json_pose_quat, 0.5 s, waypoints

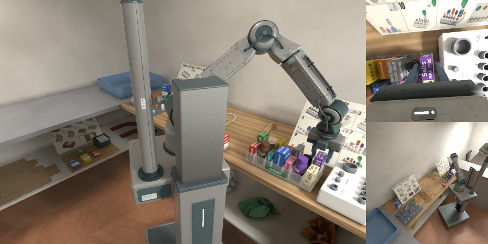R -126 -527 909, 12 -21 -97, -87 -49 0, 42. Base. Camera -677 177 1450, 86 -21 -46, -25 -97 -2
{"arm": {"position": [-0.126, -0.527, 0.909], "rotation": [0.062, 0.858, -0.499, 0.104], "gripper": 0.042}, "base": [0.000, 0.000, 0.000]}

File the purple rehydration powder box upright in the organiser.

{"arm": {"position": [-0.119, -0.504, 0.973], "rotation": [0.031, 0.863, -0.502, 0.048]}}
